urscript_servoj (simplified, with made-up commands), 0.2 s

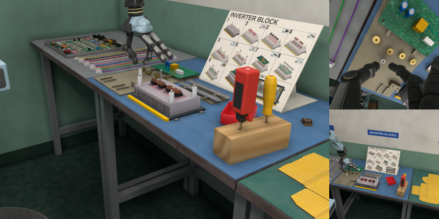R joints -4 36 -1 104 -5 39 73, 728 24 73, 3 -6 -100, 41 -91 7, 23, tips 0 -24 176, 30 125 157, 0 22 179, -30 124 157. Torso joints 459. Base. Camera -87 -1140 457, 58 71 -40, 78 -63 0
servoj([-0.0749, 0.6283, -0.0144, 1.8065, -0.0912, 0.6804, 1.2802])
rq_move(217)
set_thumb([0.000, -0.024, 0.176])
set_index([0.030, 0.125, 0.157])
set_middle([0.000, 0.022, 0.179])
set_ring([-0.030, 0.124, 0.157])
set_torso([0.459])
set_base([0.000, 0.000, 0.0000])

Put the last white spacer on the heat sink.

servoj([-0.0725, 0.6432, -0.0150, 1.8143, -0.0882, 0.6526, 1.2781])
set_thumb([0.000, -0.023, 0.176])
set_index([0.030, 0.124, 0.157])
set_middle([0.000, 0.023, 0.178])
set_base([0.000, 0.000, 0.0006])
